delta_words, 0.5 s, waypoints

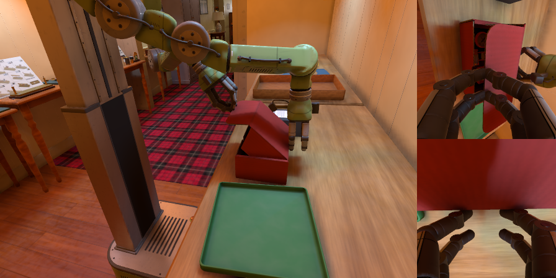R 260 381 645, 5 100 -2, 32 0 95, 37, tips 19 -26 147, 18 26 147, -18 26 147, -18 -26 147. L 59 271 733, 56 81 -18, 77 -59 -25, 0, tips 18 3 146, 18 -6 146, -18 -6 146, -18 3 146. Base. Camera 466, -4 47 88, 100 8 0

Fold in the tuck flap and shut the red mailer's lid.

R left 1 tipaway 0 close 1t500501500i500500500m500500500r500500500 L right 11 down 47 near 4 tipnear 4 tipright 12t500496498i500508497m500509496r500493497 B500500500
